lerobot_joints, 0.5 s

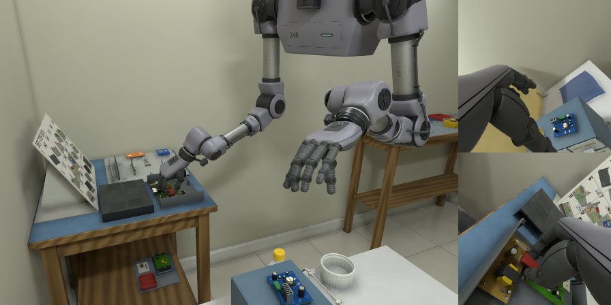R joints -8 -2 81 -29 -41 25, 412 -310 25, -5 -19 -98, 97 -23 0, 10, tips 15 34 124, 22 59 125, 5 59 126, -12 42 56, -28 40 51. L joints -15 10 132 0 -60 0, 437 315 293, 35 14 -93, -94 10 -34, 96, tips 15 12 123, 26 -105 124, 5 -106 125, -16 -106 122, -40 -102 103. Torso joints 639. Base. Camera 915 654 566, -59 -73 -34, -78 62 1
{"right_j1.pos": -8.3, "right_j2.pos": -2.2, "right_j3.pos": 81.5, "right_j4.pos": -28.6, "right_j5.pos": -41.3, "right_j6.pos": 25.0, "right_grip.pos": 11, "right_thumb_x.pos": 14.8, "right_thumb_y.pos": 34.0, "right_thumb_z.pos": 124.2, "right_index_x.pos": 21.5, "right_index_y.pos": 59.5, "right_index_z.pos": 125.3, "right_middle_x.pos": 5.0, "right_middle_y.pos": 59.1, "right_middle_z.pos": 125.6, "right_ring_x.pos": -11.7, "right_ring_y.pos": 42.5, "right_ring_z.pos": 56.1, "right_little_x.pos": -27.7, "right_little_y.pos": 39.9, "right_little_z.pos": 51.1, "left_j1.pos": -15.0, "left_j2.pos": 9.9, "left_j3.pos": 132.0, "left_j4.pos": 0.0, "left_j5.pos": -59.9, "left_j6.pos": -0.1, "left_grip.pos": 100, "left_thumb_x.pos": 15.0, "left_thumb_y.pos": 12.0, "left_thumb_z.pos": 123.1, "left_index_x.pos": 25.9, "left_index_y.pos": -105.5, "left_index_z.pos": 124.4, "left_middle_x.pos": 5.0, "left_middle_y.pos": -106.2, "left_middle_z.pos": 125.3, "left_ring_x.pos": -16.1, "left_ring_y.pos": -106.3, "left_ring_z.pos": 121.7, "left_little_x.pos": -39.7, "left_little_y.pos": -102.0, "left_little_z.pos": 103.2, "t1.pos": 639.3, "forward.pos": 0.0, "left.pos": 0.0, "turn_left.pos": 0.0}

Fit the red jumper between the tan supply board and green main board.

{"right_j1.pos": -8.8, "right_j2.pos": -2.4, "right_j3.pos": 79.5, "right_j4.pos": -30.2, "right_j5.pos": -39.8, "right_j6.pos": 27.2, "right_grip.pos": 0, "right_thumb_x.pos": 21.7, "right_thumb_y.pos": 78.3, "right_thumb_z.pos": 98.1, "right_index_x.pos": 19.5, "right_index_y.pos": 35.4, "right_index_z.pos": 113.3, "right_middle_x.pos": 5.0, "right_middle_y.pos": 36.1, "right_middle_z.pos": 111.5, "right_ring_x.pos": -11.6, "right_ring_y.pos": 42.1, "right_ring_z.pos": 56.2, "right_little_x.pos": -27.3, "right_little_y.pos": 39.2, "right_little_z.pos": 51.8, "left_j1.pos": -15.3, "left_j2.pos": 10.2, "left_j3.pos": 132.2, "left_j4.pos": 0.0, "left_j5.pos": -59.8, "left_j6.pos": 0.2, "left_grip.pos": 100, "left_thumb_x.pos": 15.0, "left_thumb_y.pos": 12.0, "left_thumb_z.pos": 123.1, "left_index_x.pos": 25.9, "left_index_y.pos": -105.4, "left_index_z.pos": 124.4, "left_middle_x.pos": 5.0, "left_middle_y.pos": -106.2, "left_middle_z.pos": 125.3, "left_ring_x.pos": -16.1, "left_ring_y.pos": -106.3, "left_ring_z.pos": 121.7, "left_little_x.pos": -39.7, "left_little_y.pos": -102.0, "left_little_z.pos": 103.2, "t1.pos": 639.1, "forward.pos": 0.0, "left.pos": -0.2, "turn_left.pos": 0.0}
